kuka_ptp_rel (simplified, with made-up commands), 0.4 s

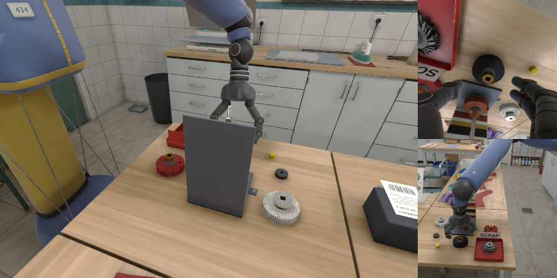R joints 104 6 -130 73 -75 12 145, 909 -117 84, 6 -37 -93, 99 15 0, 100, tips 0 -62 176, 15 60 178, -15 60 178. Torso joints 700. Camera 951 -726 460, -18 82 -54, 98 22 1

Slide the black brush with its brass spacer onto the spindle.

PTP_REL {A1 -1.62, A2 -0.17, A3 -0.18, A4 -0.80, A5 0.66, A6 -1.02, A7 0.10}
GRIP(100.4)
